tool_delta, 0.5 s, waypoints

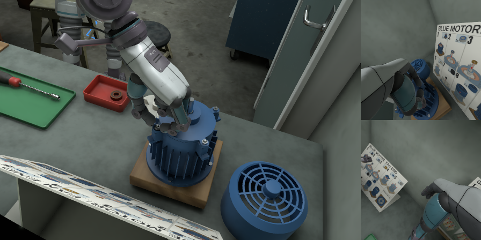R -383 256 433, 0 100 0, -4 0 -100, 119, tips 21 -14 152, 30 130 154, 6 130 155. L 9 438 381, 3 100 -3, -91 4 42, 2, tips 24 -42 134, 27 -74 136, 8 -54 93. Base. Camera 621, 9 73 67, 99 -12 0

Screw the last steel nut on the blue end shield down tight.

R500500501m500500500 L501503504504495453499t500500500i500500500m500500500
